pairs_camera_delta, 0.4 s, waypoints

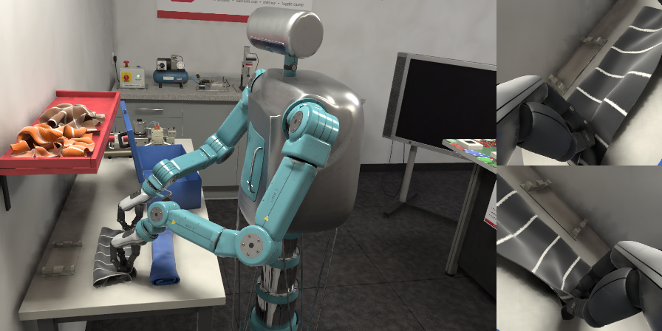R -388 205 1412, -14 93 35, -96 -4 -26, 0, tips 12 44 123, 17 56 125, 4 50 123. L -349 285 1220, -14 92 38, 99 15 0, 0, tips 16 -43 123, 21 -49 125, 3 -44 123. Base. Camera 768, 6 -93 -37

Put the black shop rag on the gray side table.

R: position x=+2 y=+2 z=+2 rotation rx=+0.0 ry=+0.1 rz=-0.2 thumb thumb_x=+6 thumb_y=+23 thumb_z=-11 index index_x=+3 index_y=-17 index_z=-8 middle middle_x=+1 middle_y=-3 middle_z=-3 | L: position x=+2 y=+2 z=+1 rotation rx=+0.1 ry=+0.1 rz=-0.3 grip=+1 thumb thumb_x=+2 thumb_y=-24 thumb_z=-12 index index_x=-3 index_y=+21 index_z=-10 middle middle_x=+1 middle_y=+6 middle_z=-3 | base forward=-1 left=+0 turn_left=+0.0
